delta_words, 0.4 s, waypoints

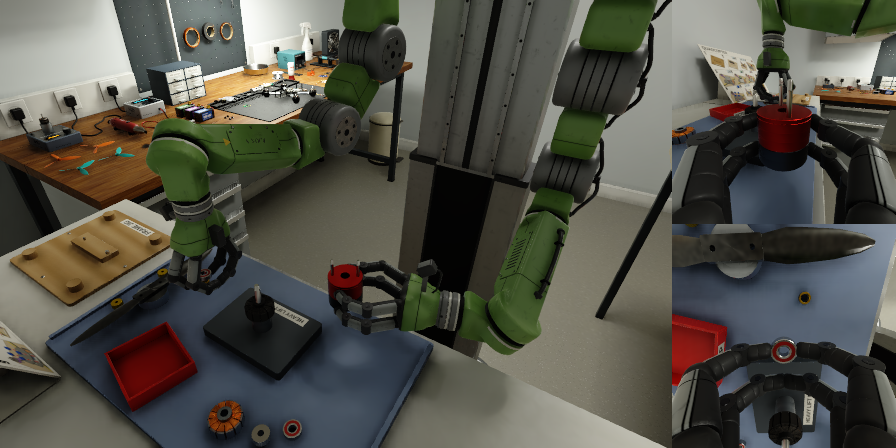R -222 479 526, 1 100 0, 54 0 84, 20, tips 19 -18 130, 18 18 132, -18 5 130, -18 -5 130. L 19 460 487, -96 0 29, 29 0 96, 50, tips 19 32 146, 18 -33 146, -18 -33 146, -18 33 145. Base. Camera 549, 0 56 83, 100 0 0

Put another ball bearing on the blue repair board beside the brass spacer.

R left 16 down 58 away 10 tipleft 1 close 15t500507497i503492496m500494497r500506496 L right 1 ccw 1 close 14t500460483i499556466m499556467r499446473 B500500500
